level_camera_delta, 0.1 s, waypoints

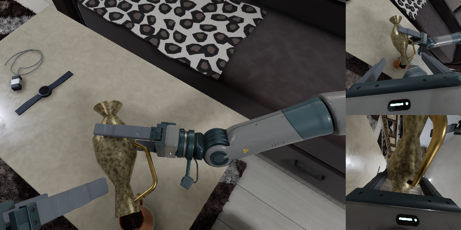R -164 508 204, -99 -4 9, 3 -99 -11, 100. L -179 399 57, 40 81 42, 87 -48 10, 128. Camera 1206, -2 89 45, 100 2 0

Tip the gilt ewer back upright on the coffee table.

R500507502497500499490 L500500500
